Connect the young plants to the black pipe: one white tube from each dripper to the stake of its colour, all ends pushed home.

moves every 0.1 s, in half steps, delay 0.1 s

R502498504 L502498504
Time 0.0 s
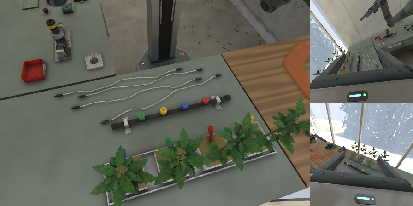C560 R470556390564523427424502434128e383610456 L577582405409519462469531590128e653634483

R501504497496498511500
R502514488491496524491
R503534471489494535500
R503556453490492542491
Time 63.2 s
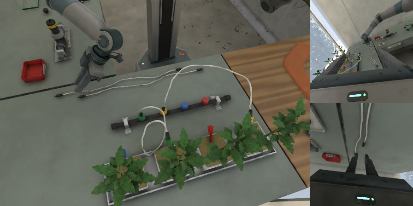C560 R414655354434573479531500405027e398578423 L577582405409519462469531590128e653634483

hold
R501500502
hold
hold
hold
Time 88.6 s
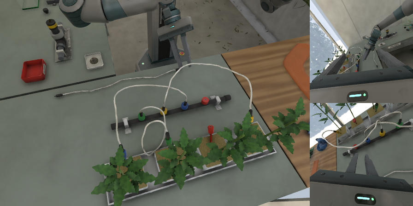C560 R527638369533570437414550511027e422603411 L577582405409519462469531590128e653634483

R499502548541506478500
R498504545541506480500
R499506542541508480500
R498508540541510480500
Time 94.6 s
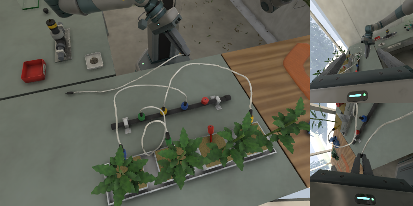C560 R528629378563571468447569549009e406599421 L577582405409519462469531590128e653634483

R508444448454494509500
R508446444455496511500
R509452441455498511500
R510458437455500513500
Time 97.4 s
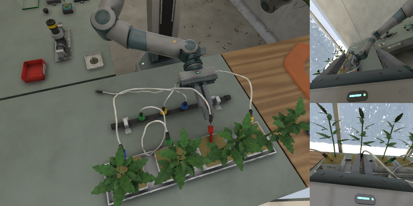C560 R541634309520518404402505480009e448613404 L577582405409519462469531590128e653634483

hold
hold
hold
hold
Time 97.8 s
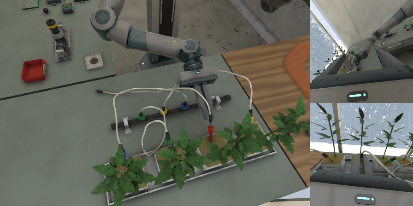C560 R541634309520518404402505480010e448613404 L577582405409519462469531590128e653634483

hold
hold
hold
hold
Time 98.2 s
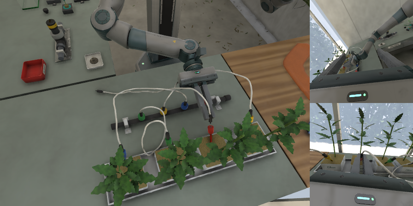C560 R541634309520518404402505480010e448613404 L577582405409519462469531590128e653634483

hold
hold
hold
hold
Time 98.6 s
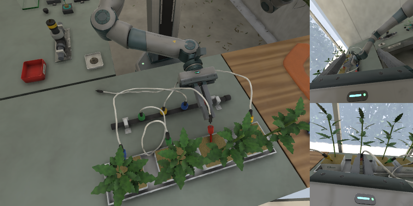C560 R541634309520518404402505480010e448613404 L577582405409519462469531590128e653634483

hold
hold
hold
R501502497
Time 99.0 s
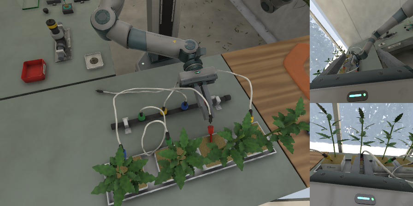C560 R541634309520518404402505480010e448613404 L577582405409519462469531590128e653634483

R501506493
R503508492
R502508495
R502508495
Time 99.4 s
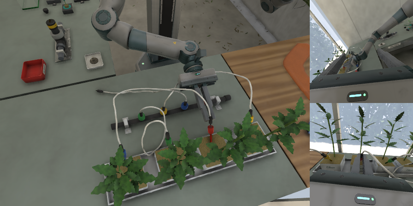C560 R541635308520518404402505480010e449614404 L577582405409519462469531590128e653634483

R501512493501500502500
R501514493503500501500
R500518491
R500518491
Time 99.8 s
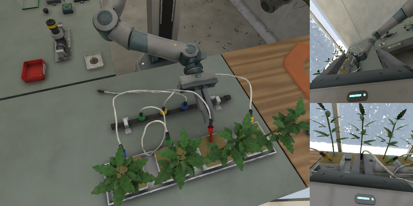C560 R542636307520518404402505480010e450614404 L577582405409519462469531590128e653634483

hold
R499516492505500502500
hold
hold
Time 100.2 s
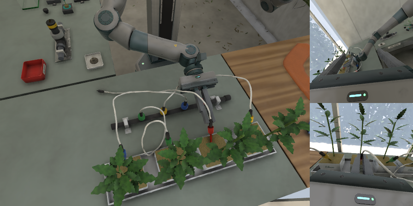C560 R542637307520518404402505480010e451615404 L577582405409519462469531590128e653634483

hold
hold
R500522489505494507500
R498530486503488512500
R499532483503478516500
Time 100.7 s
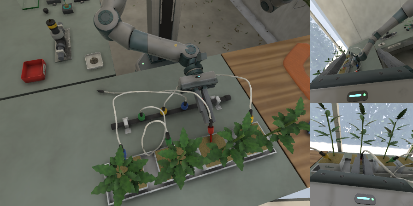C560 R542637306521518404402504480010e450615404 L577582405409519462469531590128e653634483

R498534481502474521500
R497528484501470523500
R495528485500472526500
R496526486502480519500
